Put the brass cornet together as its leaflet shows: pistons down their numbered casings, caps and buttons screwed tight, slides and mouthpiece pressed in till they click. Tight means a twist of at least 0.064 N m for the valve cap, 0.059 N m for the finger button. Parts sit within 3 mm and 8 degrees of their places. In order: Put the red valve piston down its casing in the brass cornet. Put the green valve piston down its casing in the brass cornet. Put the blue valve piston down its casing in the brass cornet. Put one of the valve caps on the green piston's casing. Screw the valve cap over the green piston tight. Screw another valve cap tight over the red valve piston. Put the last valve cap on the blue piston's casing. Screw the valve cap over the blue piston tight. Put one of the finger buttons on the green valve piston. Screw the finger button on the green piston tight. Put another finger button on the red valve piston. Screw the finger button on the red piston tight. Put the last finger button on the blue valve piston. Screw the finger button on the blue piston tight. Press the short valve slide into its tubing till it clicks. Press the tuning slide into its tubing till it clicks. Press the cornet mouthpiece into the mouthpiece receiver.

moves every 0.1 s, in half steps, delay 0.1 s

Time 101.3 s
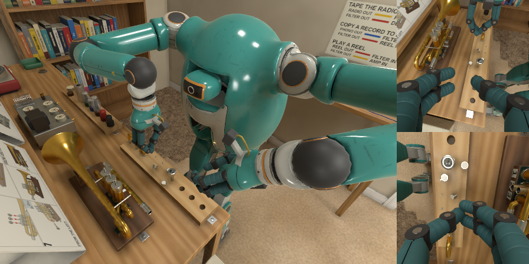C540 R469611364501600500440500420000t500494645i512503646m488503646e415563416 L509591325436565542555500584021t500519646i512481647m488482646e618540316

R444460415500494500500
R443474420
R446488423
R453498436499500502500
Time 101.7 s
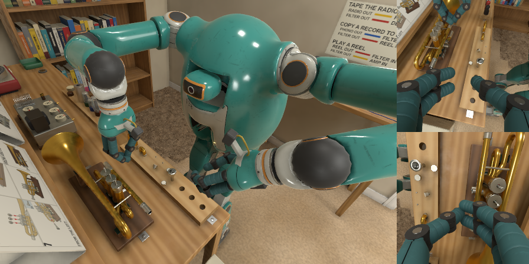C540 R456603344501600501443501418000t500494645i512503646m488503646e420556409 L509591325436565542555500584021t500519646i512481647m488482646e618540316

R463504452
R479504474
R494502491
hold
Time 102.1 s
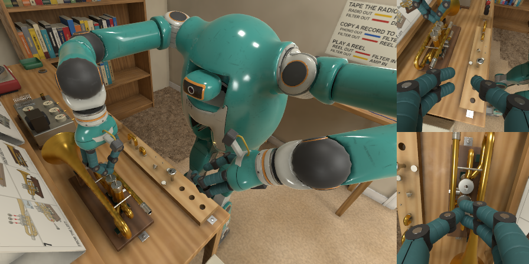C540 R451604337500600500443500418000t500494645i512503646m488503646e422556406 L509591325436565542555500584021t500519646i512481647m488482646e618540316

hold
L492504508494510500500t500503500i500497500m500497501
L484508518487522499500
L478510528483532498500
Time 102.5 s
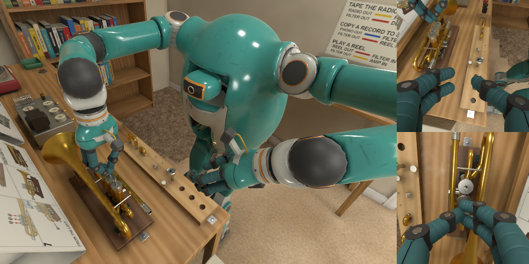C540 R451604337500600500443500418000t500494645i512503646m488503646e422556406 L508591326438566543559502581023t500521646i512480647m488481646e617542315

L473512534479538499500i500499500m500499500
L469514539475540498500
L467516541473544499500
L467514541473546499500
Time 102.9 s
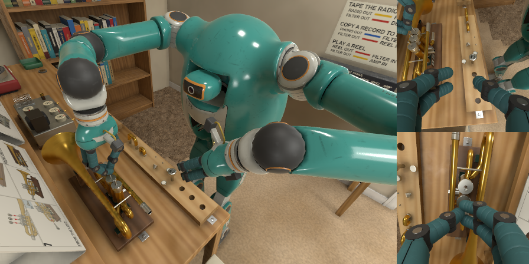C540 R451604337500600500443500418000t500494645i512503646m488503646e422556406 L502594334452574547579513560026t500522646i512479647m488479647e607554307

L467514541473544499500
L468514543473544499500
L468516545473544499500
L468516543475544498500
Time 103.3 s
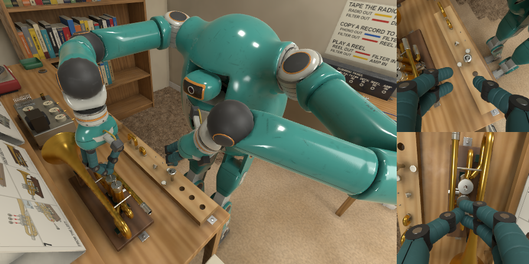C540 R451604337500600500443500418000t500494645i512503646m488503646e422556406 L495598343469584544594521526026t500522646i512479647m488479647e588562300

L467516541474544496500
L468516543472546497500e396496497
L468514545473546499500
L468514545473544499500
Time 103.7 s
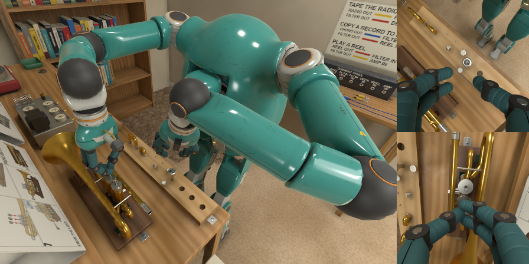C540 R451604337500600500443500418000t500494645i512503646m488503646e422556406 L488602353486594532597520485026t500522646i512479647m488479647e560563299

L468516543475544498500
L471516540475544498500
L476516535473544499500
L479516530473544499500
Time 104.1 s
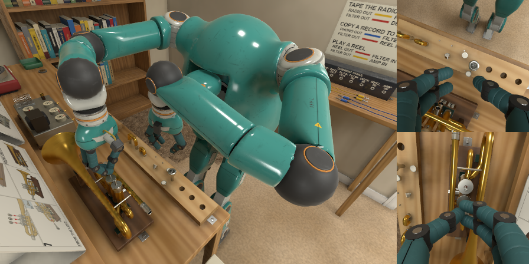C540 R451604337500600500443500418000t500494645i512503646m488503646e422556406 L482605360495598519588513455026t500522646i512479647m488479647e544562302

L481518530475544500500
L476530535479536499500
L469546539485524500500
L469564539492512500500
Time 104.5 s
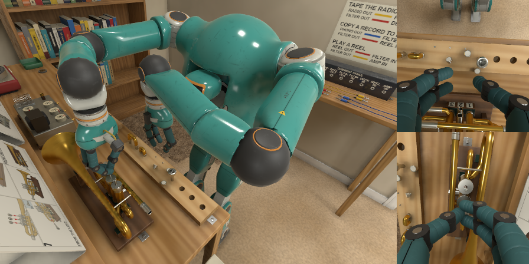C540 R451604337500600500443500418000t500494645i512503646m488503646e422556406 L477611367500600502571502430026t500522646i512479647m488479647e528561309

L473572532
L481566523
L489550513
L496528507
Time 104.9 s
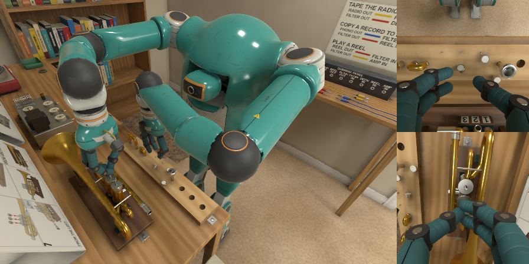C540 R451604337500600500443500418000t500494645i512503646m488503646e422556406 L472625373500600500569500428026t500522646i512479647m488479647e520568316

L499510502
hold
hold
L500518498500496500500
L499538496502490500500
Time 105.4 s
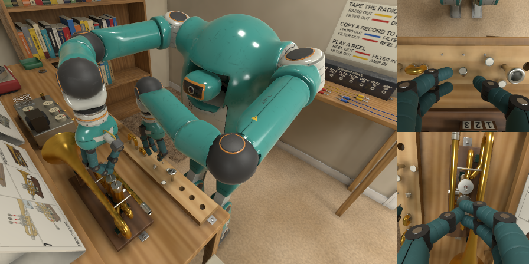C540 R451604337500600500443500418000t500494645i512503646m488503646e422556406 L471627373500600500569500428026t500522646i512479647m488479647e519570316

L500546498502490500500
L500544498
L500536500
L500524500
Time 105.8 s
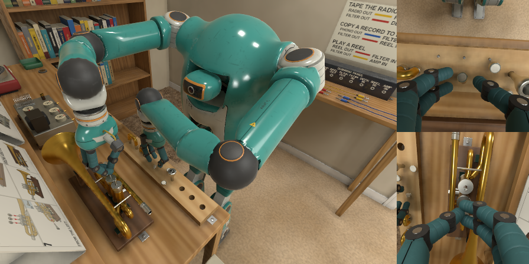C540 R451604337500600500443500418000t500494645i512503646m488503646e422556406 L471636373500600501573500432026t500522646i512479647m488479647e521575317

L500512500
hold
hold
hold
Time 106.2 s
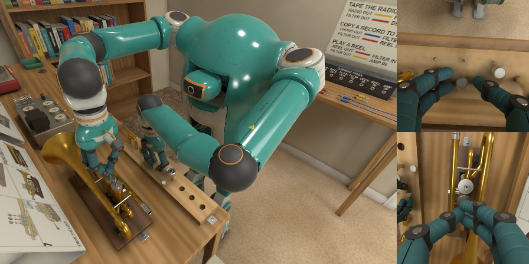C540 R451604337500600500443500418000t500494645i512503646m488503646e422556406 L471640373500600500573500432026t500522646i512479647m488479647e521577317

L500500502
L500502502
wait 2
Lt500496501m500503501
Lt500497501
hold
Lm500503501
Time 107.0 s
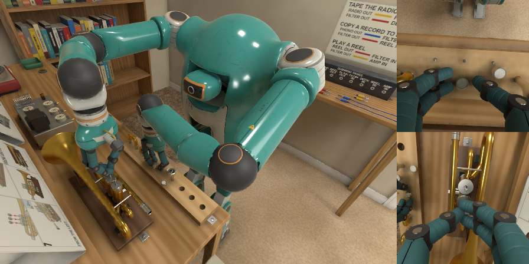C540 R451604337500600500443500418000t500494645i512503646m488503646e422556406 L471639373500600500573500432024t500521647i512479647m488480648e521577317

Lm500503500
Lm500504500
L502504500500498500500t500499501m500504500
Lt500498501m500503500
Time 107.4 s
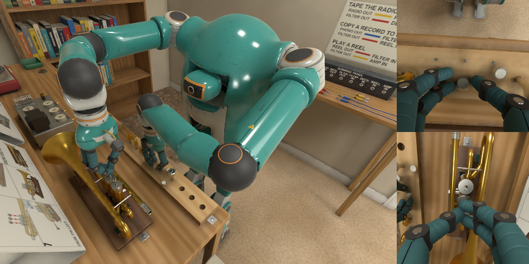C540 R451604337500600500443500418000t500494645i512503646m488503646e422556406 L471639373500600500573501432021t500520647i512479647m488483648e521577317

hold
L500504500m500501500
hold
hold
